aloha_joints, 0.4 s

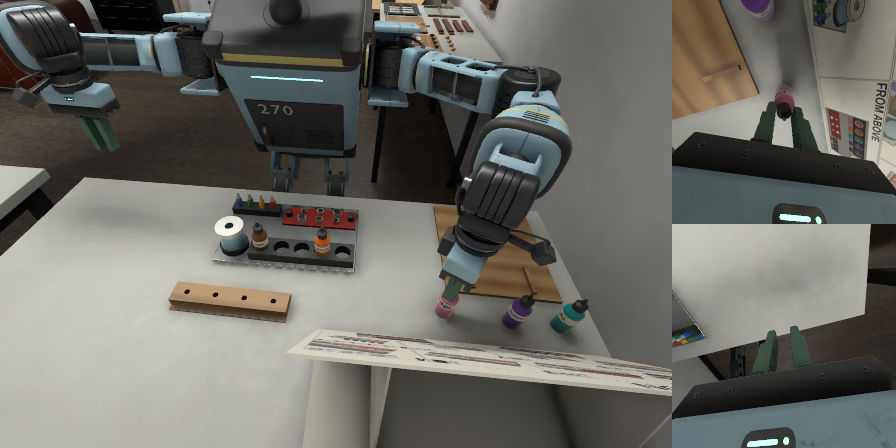R joints 128 77 -76 126 -74 107 -125, 373 -355 170, 1 0 -100, -5 -100 0, 19. L joints 128 48 -99 76 -84 89 -93, 598 363 79, 0 0 -100, 86 -51 0, 22. Torso joints 384. Base. Camera 925 183 543, -70 -5 -71, -10 100 2
[2.231, 0.835, -1.734, 1.327, -1.457, 1.550, -1.621, 0.20, 2.234, 1.335, -1.323, 2.205, -1.294, 1.865, -2.174, 0.17, 0.384, 0.000, 0.000, 0.000]

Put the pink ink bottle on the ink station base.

[2.239, 0.835, -1.731, 1.329, -1.455, 1.560, -1.615, 0.00, 2.234, 1.336, -1.323, 2.205, -1.294, 1.865, -2.174, 0.17, 0.384, 0.000, 0.000, 0.000]
